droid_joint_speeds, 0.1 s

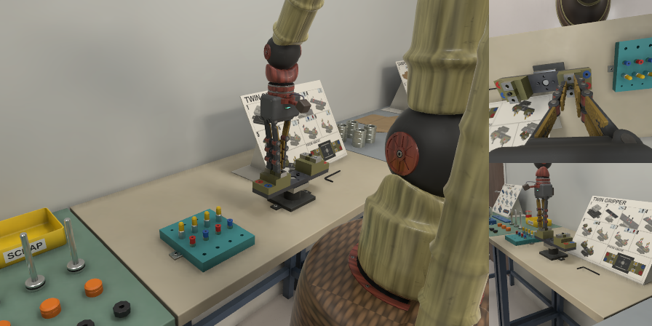R joints 33 3 36 103 0 38 -18, 429 -261 140, 0 0 -100, 26 97 0, 16. Torso joints 262. Camera -35 507 504, 55 -74 -38, -80 -60 1

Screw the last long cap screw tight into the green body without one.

[0.03, 0.02, -0.01, -0.02, 0.02, 0.01, -2.21, 0.88, 0.000]
